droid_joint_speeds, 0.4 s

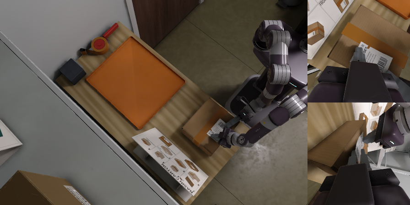R joints -38 47 35 97 55 -66 -98, 510 -50 969, 88 -26 -39, 41 1 91, 15. L joints -14 65 9 62 -116 -37 73, 612 -69 963, 22 -61 -76, -94 -34 0, 0. Torso joints 807. Base. Camera 1003 -7 2649, -18 -25 -95, -67 74 -7

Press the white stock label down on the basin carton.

[-0.09, -0.06, 0.07, 0.11, 0.05, -0.07, 0.11, 0.84, 0.00, 0.00, 0.00, 0.00, 0.00, 0.00, 0.00, 1.00, 0.000, 0.000, 0.000, 0.000]
